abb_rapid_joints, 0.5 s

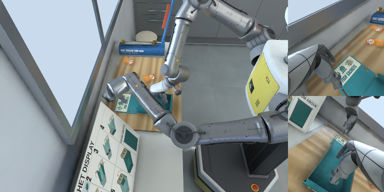R joints 121 31 -125 106 -113 42 -66, 587 -27 44, -1 4 -100, 100 -1 -1, 27, tips 15 21 122, 16 81 124, 7 47 80, -11 43 71. L joints 72 20 -45 62 65 -73 30, 792 -21 71, -27 -21 -94, -89 41 17, 29, tips 14 -18 124, 17 -80 123, 7 -47 79, -11 -43 72. Torso joints 585. Base. Camera 573 674 932, 7 -64 -76, -100 -8 -3
T_ROB_R: MoveAbsJ [121.4,31.5,-125.0,105.9,-112.6,42.2,-65.7], vmax, fine, tool0;
T_ROB_R: g_MoveTo 26.9;
T_ROB_R: Set_thumb [14.8,20.8,122.3];
T_ROB_R: Set_index [16.4,80.7,124.1];
T_ROB_R: Set_middle [6.9,47.0,79.8];
T_ROB_R: Set_ring [-10.9,43.4,71.0];
T_ROB_L: MoveAbsJ [72.4,19.6,-45.3,62.5,65.4,-72.6,29.8], vmax, fine, tool0;
T_ROB_L: g_MoveTo 29.2;
T_ROB_L: Set_thumb [14.2,-18.0,123.9];
T_ROB_L: Set_index [16.7,-79.8,123.3];
T_ROB_L: Set_middle [6.6,-47.0,79.4];
T_ROB_L: Set_ring [-10.6,-43.4,71.6];
Set_torso [584.9];
Set_base [0.0,0.0,0.0];

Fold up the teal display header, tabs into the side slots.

T_ROB_R: MoveAbsJ [118.7,30.2,-124.2,107.5,-120.9,45.0,-58.5], vmax, fine, tool0;
T_ROB_R: g_MoveTo 26.7;
T_ROB_R: Set_thumb [14.4,20.7,122.3];
T_ROB_R: Set_index [16.0,80.7,124.0];
T_ROB_R: Set_middle [6.9,47.0,79.6];
T_ROB_R: Set_ring [-10.9,44.0,70.9];
T_ROB_L: MoveAbsJ [69.0,18.3,-48.6,65.0,53.6,-71.1,46.7], vmax, fine, tool0;
T_ROB_L: g_MoveTo 26.9;
T_ROB_L: Set_thumb [14.5,-20.3,122.3];
T_ROB_L: Set_index [16.7,-80.5,123.4];
T_ROB_L: Set_middle [6.6,-47.0,80.5];
T_ROB_L: Set_ring [-10.6,-43.5,71.2];
Set_base [0.1,0.0,0.0];
